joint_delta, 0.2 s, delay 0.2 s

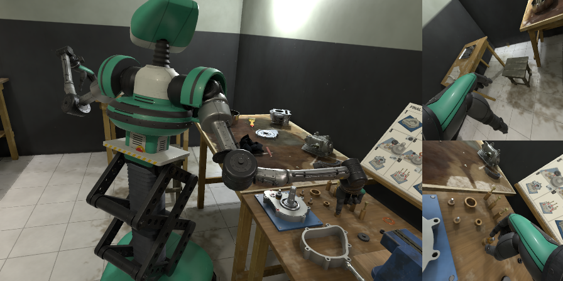R joints -39 37 72 84 86 -71 -52, 177 -699 34, 0 0 -100, 99 -11 0, 10, tips 15 29 125, 15 64 126, 6 43 74, -10 40 66, -22 39 59. L joints -9 52 82 90 69 -108 -40, 242 677 227, 0 0 -100, -100 0 0, 96, tips 15 12 123, 21 -106 124, 4 -106 125, -13 -107 122, -28 -104 102. Torso joints 200. Base. Camera -710 -660 581, 81 44 -39, 50 -86 6

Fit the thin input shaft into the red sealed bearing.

R500500500500500500500490t500507500i500494500m500500500r500500500l500500500 B500500500
